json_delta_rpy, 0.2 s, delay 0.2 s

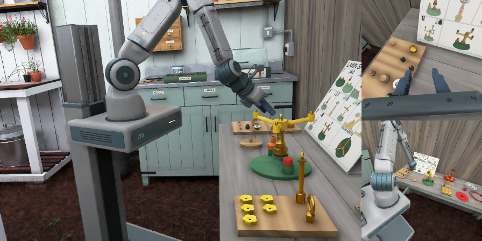R 519 259 105, 46 54 -71, 76 -65 0, 43. Base. Camera 810 -814 365, -52 82 -25, 85 52 -7

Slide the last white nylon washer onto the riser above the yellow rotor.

{"arm": {"position": {"x": -16.1, "y": 12.2, "z": -13.4}, "rotation": {"roll": 0.3, "pitch": -0.3, "yaw": 0.0}}}
